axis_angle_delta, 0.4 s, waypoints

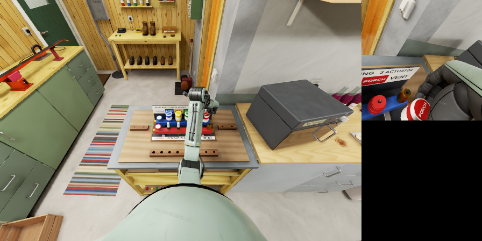R 696 -78 1075, -1 0 -100, 74 -68 0, 35, tips 20 27 148, 30 81 150, 8 81 149, -13 51 67. Base. Head 7 49. Camera 108 10 1680, 65 8 -75, 12 -99 0

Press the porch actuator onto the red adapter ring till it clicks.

position: 4.8 4.5 -1.9; rotation: 0.19 -0.97 0.15 0.5; gripper: 2.1; thumb: 0.2 2.4 -0.7; index: -0.2 -1.3 -0.4; middle: 0.0 -0.9 -0.3; ring: 0.0 0.0 0.0
base: 0.0 0.0 0.0
head: -0.1 0.0
